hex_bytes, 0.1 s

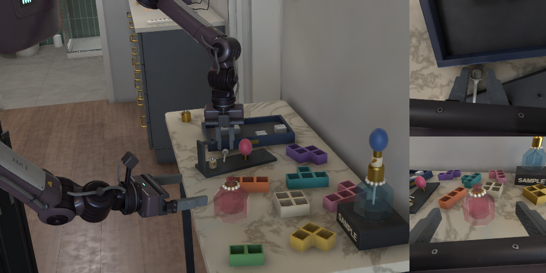R -64 551 1003, 86 17 47, 48 -1 -88, 110. L 28 628 1404, 0 100 3, 100 0 -7, 24. Base. Camera 657, -2 39 92, 100 5 0

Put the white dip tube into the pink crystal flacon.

800800800800800800000805803818800800800C7A800800800
